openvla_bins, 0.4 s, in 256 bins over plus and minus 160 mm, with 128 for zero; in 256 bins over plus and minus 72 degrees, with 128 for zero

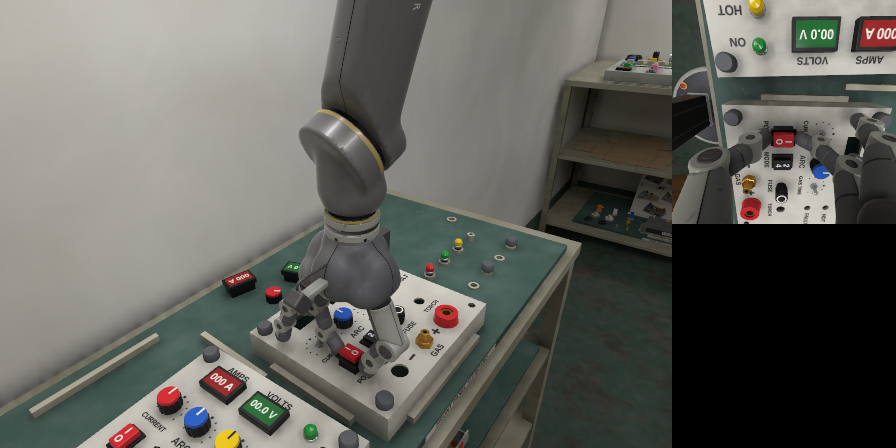R 20 161 585, 1 87 49, -75 -32 58, 29, tips 0 -28 175, 30 95 176, 0 24 177, -30 102 174. Base. Camera 501, -5 -88 -48

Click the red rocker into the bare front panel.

128 128 128 129 127 127 26 128 122 130 128 128 128 128 138 131 128 124 131 128 128 128
